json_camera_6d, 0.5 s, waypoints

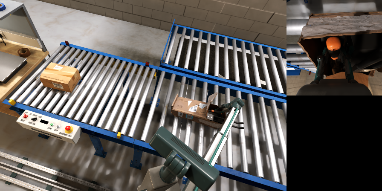R 721 161 1616, -48 43 77, -26 77 -59, 32. Base. Camera 2176, 8 -59 -81
{"arm": {"position": [0.721, 0.161, 1.616], "rotation": [0.837, 0.482, 0.258, -0.260, 0.766, -0.588], "gripper": 0.032}, "base": [0.000, 0.000, 0.000]}

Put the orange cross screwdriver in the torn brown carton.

{"arm": {"position": [0.721, 0.162, 1.617], "rotation": [0.839, 0.481, 0.255, -0.260, 0.766, -0.588], "gripper": 0.047}, "base": [0.000, 0.000, 0.000]}
